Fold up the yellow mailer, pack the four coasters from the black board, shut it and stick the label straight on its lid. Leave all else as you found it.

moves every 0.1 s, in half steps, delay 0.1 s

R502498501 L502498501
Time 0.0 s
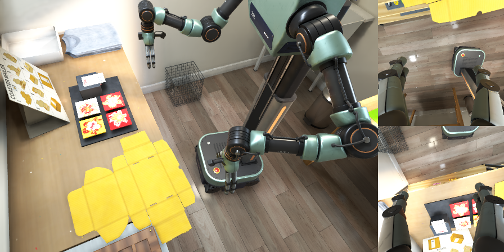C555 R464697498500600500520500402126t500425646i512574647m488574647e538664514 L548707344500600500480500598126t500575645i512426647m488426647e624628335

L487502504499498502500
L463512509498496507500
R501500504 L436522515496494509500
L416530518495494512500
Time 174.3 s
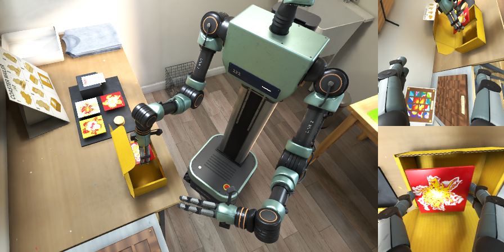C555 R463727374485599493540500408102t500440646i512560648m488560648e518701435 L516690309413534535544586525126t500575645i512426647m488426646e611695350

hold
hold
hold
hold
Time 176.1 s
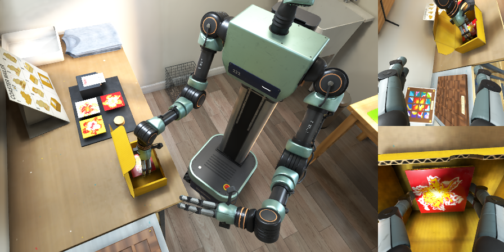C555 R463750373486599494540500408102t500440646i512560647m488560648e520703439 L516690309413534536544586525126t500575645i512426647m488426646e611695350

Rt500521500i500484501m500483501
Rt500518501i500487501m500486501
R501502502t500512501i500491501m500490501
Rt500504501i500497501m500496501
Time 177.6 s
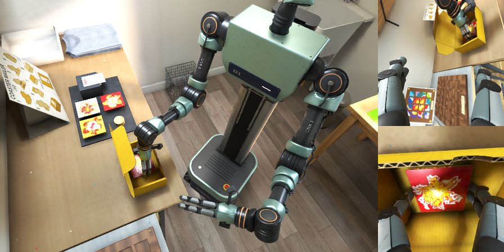C555 R463750373486599493540499408109t500437646i512563647m488561648e520704439 L516690309413534536544586525126t500575645i512426647m488426646e611695350

R500462500
R499440498504496505500t500498500i500499500m500502500
R496430501505492509500t500498500i500498500
R485418519505490511500m500502500
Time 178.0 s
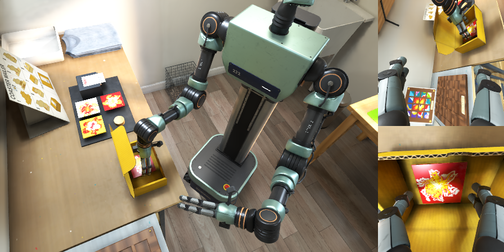C555 R463738373482598495543503410115t500433646i512566647m488565648e520703437 L516690309413534536544586525126t500575645i512426647m488426646e611695350

R472412546505488511500m500501499
R456426577503488510500
R444450600498490507500
R437474612496494501500
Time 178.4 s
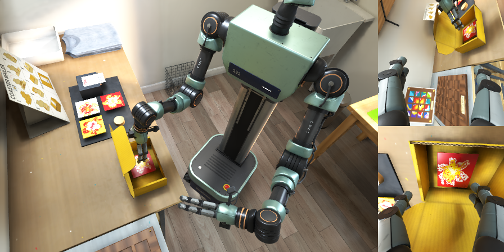C555 R454725386476597494549507413115t500433646i512566647m488565647e513704446 L516690309413534536544587525126t500575645i512426647m488426646e611695350

R433486613496496499500
R429494613497498497500
R424498610497498497500i500501500
R420502603494500495500i500500499
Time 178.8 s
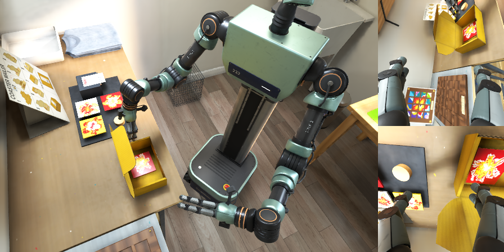C555 R440724409478597491551504414116t500433646i512566647m488565647e493698476 L515690309413534536544586525126t500575645i512426647m488426646e611695350

R416504598494502495500
R410504593496504495500
R406504586498504494500
R400504579498506494500
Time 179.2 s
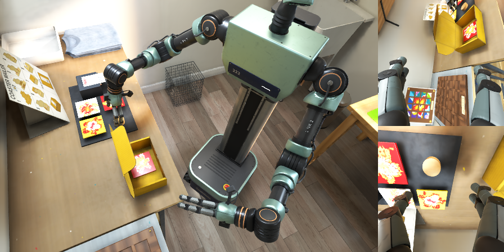C555 R421726428481598489549500413115t500433646i512565646m488565647e480682497 L515690310413534535544586525126t500575645i512426647m488426646e611695350

R394504573499508496500i500499500m500499500
R398504565501508498500t500501499
R404504557503508497500
R417504545503508497500t500501500
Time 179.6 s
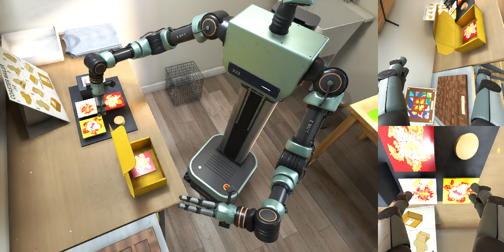C555 R397727443485598490543498410113t500434645i512565646m488564647e474675494 L515690310413534535544586525126t500575645i512426647m488426646e611695350

R432502537504508499500
R446502530504506501500m500501500
R457502525506506500500
R477500513
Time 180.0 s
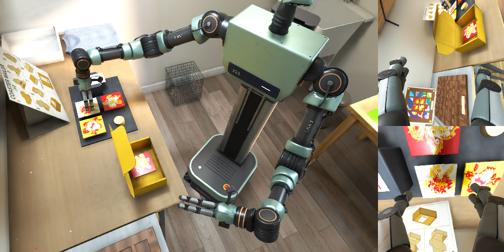C555 R387728449486599493539499408114t500434646i512565646m488565647e469672484 L515690310413534535544586525126t500575645i512426647m488426646e611695350

R495498504
hold
hold
hold
